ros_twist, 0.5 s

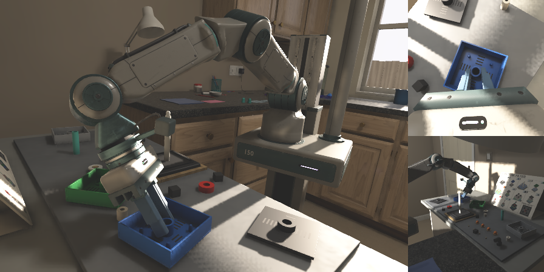R 682 5 40, -22 45 -86, 90 43 0, 23. Camera 965 258 295, -81 -53 -26, -56 83 7

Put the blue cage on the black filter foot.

twist: {linear: {x: -0.126, y: -0.093, z: 0.125}, angular: {x: 0.00, y: 0.00, z: -0.12}}
gripper: {position: 0.013}
